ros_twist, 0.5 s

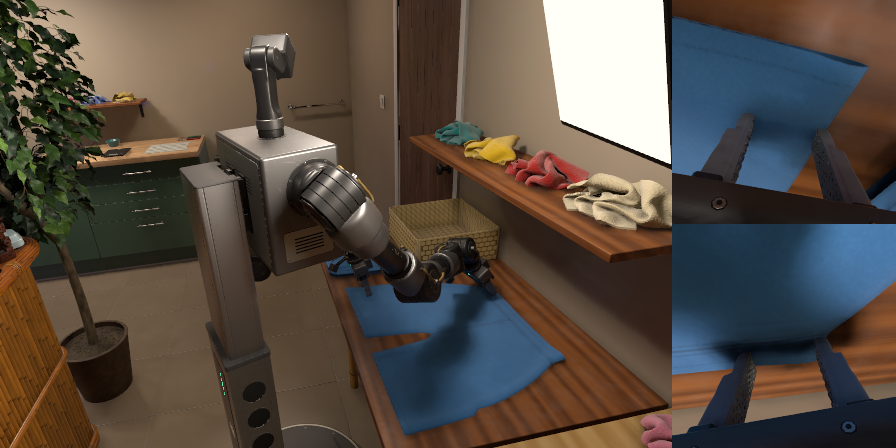R 699 -99 19, 55 -6 -83, 10 99 0, 51. L 369 128 16, 24 -8 -97, 31 95 0, 51. Base. Camera -296 -983 822, 42 82 -40, 88 -48 -6

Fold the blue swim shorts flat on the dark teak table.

right_twist: {linear: {x: -0.002, y: -0.017, z: 0.000}, angular: {x: 0.01, y: 0.00, z: -0.01}}
right_gripper: {position: 0.033}
left_twist: {linear: {x: -0.005, y: -0.015, z: 0.000}, angular: {x: 0.01, y: 0.00, z: 0.00}}
left_gripper: {position: 0.030}
cmd_vel: {linear: {x: 0.000, y: 0.000}, angular: {z: 0.000}}
